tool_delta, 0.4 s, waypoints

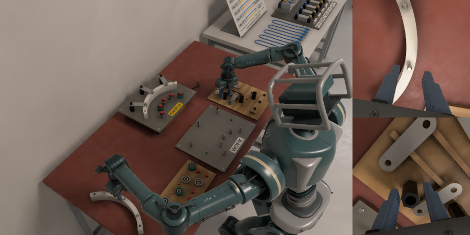R 226 1211 1272, 0 100 0, 91 0 41, 36. L -252 1168 660, 0 100 -1, 58 1 81, 35. Base. Camera 1239, -2 74 68, 100 3 0

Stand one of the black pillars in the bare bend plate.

R500500499500500500464 L500500501500500501500 B500500500
